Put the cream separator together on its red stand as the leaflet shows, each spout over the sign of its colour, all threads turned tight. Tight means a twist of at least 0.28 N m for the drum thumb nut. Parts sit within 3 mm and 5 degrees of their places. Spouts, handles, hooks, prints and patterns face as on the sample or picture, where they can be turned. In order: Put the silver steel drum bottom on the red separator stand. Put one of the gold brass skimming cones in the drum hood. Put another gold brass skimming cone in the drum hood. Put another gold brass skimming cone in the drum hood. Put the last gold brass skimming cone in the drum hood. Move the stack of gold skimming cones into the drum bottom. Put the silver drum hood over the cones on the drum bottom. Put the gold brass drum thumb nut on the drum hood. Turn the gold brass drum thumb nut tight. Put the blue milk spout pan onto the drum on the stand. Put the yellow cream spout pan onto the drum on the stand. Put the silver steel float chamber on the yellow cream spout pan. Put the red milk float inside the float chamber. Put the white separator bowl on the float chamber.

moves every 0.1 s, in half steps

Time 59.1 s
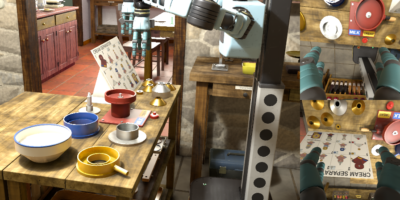C519 R478568713500600500486500401112t519434631i519566631m481566631r481434631e542525753 L494574621500600500514500599112t519566631i519434631m481434631r481566631e546531565

R503500502 L503498502
B501503501
B503510502
L501500498 B506521505
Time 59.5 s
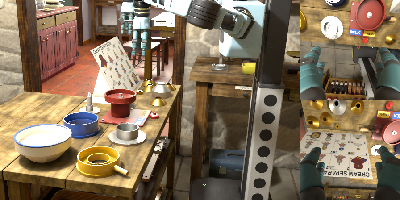C519 R477568711500600500487500401112t519434631i519566631m481566631r481434631e541525751 L494573619500600500513500599112t519566631i519434631m481434631r481566631e546531564

B508532507
B511541510
B513548511
B515555513
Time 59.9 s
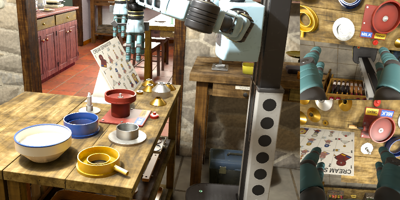C519 R468568689500600500490500401112t519434631i519566631m481566631r481434631e533525734 L488574597500600500510500599112t519566631i519434631m481434631r481566631e542531546

B515559514
B516562515
B516562515
B516561514
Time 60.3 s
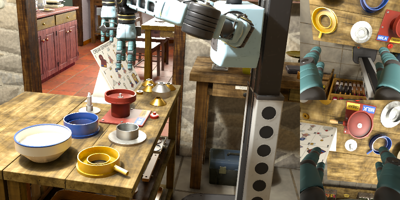C519 R458568657500600500494500400112t519434631i519566631m481566631r481434631e520525706 L481574566500600500506500600112t519566631i519434631m481434631r481566631e538531519

B515558514
B514554513
R504498505 B512547511
B510538508
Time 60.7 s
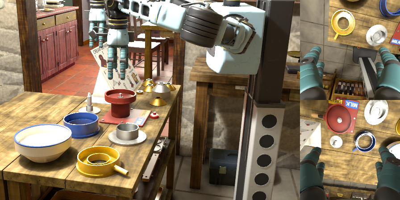C519 R450568630500600500498500400112t519434631i519566631m481566631r481434631e510525680 L477574540500600500502500600112t519566631i519434631m481434631r481566631e535531494

B508528507
B506519505
hold
hold
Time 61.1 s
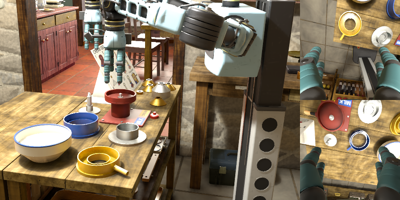C519 R447568622500600500499500400112t519434631i519566631m481566631r481434631e507525671 L475574532500600500501500600112t519566631i519434631m481434631r481566631e534531485

hold
hold
hold
hold
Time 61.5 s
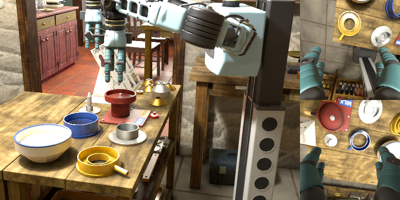C519 R448568623500600500499500400112t519434631i519566631m481566631r481434631e507525671 L476574533500600500501500600112t519566631i519434631m481434631r481566631e534531485

hold
hold
hold
hold
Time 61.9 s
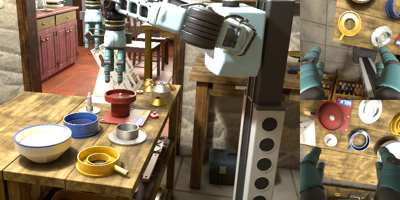C519 R447568623500600500499500400112t519434631i519566631m481566631r481434631e507525670 L476574533500600500501500600112t519566631i519434631m481434631r481566631e534531485

hold
hold
R499504512500498500500t500511500i500490500m500490500r500510500
R496512526499496502500t500512500i500488500m500488500r500512500
R490528545500490503500t500511500i500489500m500489500r500511500
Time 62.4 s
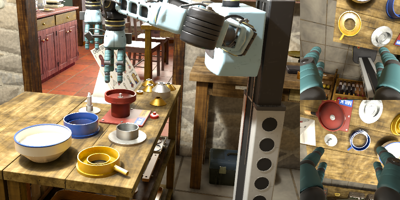C519 R447569624500600500500500400100t519443632i519559632m481559632r481441632e507526671 L476574533500600500501500600112t519566631i519434631m481434631r481566631e534531485

R485548558499486504500t500510499i500490499m500490499r500510499
R480570572500478507500t500511500i500489500m500489500r500511500
R477592582499472509500t500511500i500489500m500489500r500511500
R476612591499466512500t500512500i500489500m500489500r500511500
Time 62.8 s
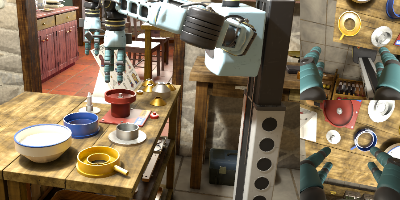C519 R444578634497600500510500400075t519456631i519546631m481546631r481454631e507530679 L476574533500600500501500600112t519566631i519434631m481434631r481566631e534531485

R475626596498460513500t500512500i500489500m500489500r500511500
R475636596497456515500t500511500i500489500m500489500r500511500
R476642591495454514500t500505500i500490500m500490500r500510500
R478640581496458512500t500503500i500495500m500495500r500505500
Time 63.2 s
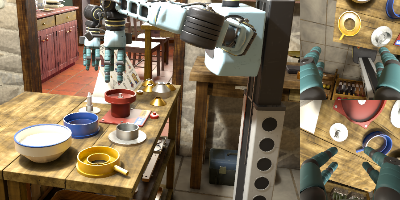C519 R439599649491599496533500405050t519468631i519534631m481534631r481466631e510540690 L476574533500600500501500600112t519566631i519434631m481434631r481566631e534531485

R480632572496464512500t500503499i500497499m500497499r500503499
R485616558497470510500t500508498i500490498m500490498r500510498
R490598545497478508500t500501500i500499500m500499500r500501500
R494576532498484506500t500498500
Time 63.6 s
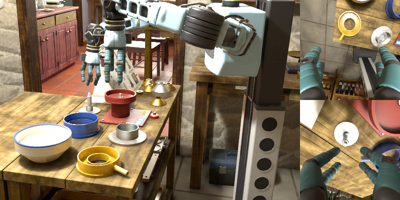C519 R436619659487599492549500413038t519473630i519527630m481527630r481473630e512550694 L476574533500600500501500600112t519566631i519434631m481434631r481566631e534531485

R496554522499490504500t500496501
R498532513
hold
hold
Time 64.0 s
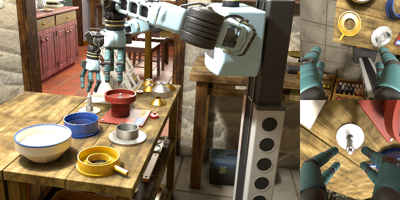C519 R435626662486599491553500415045t519469631i519530631m481530631r481470631e512553694 L476574533500600500501500600112t519566631i519434631m481434631r481566631e534531485

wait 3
R503498500
hold
R504496501
hold
hold
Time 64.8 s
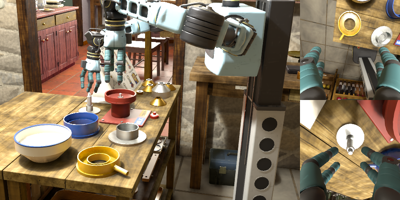C519 R435626662485599491553500415045t519469631i519531631m481531631r481469631e512553694 L476574533500600500501500600112t519566631i519434631m481434631r481566631e534531485

R503498500
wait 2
R503518500t500505500i500495500m500495500r500505500
R501538498497500500500
R502564497t500505500i500495500m500495500r500505500
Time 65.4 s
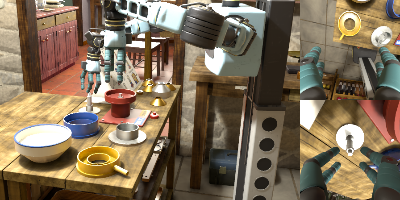C519 R435629661485598491553500415039t519473631i519528631m481528631r481472631e512554694 L476574533500600500501500600112t519566631i519434631m481434631r481566631e534531485

R501578498t500505500i500494500m500494500r500506500
R503584500t500505500i500494500m500494500r500506500
R504580501t500505500i500494500m500494500r500506500
R504566501t500505500i500494500m500494500r500506500
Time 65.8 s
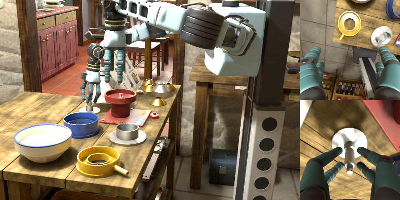C519 R435641661486598490553499415027t519479631i519521631m481521631r481479631e511561690 L476574533500600500501500600112t519566631i519434631m481434631r481566631e534531485

R503548500t500505500i500494500m500494500r500506500
R503530500t500505500i500494500m500494500r500506500
R503516500t500505500i500494500m500494500r500506500
Rt500505500i500494500m500494500r500506500
